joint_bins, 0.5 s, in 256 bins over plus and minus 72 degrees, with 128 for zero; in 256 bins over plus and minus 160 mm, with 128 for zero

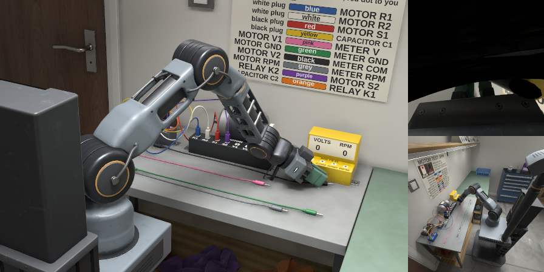R joints 23 50 93 -107 38 -42, 576 -340 822, 33 -78 -52, 92 39 0, 11. Torso joints 434. Base. Camera -679 -585 1492, 82 39 -41, 44 -90 3

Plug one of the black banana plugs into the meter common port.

128 126 129 132 128 125 0 128 128 128 128
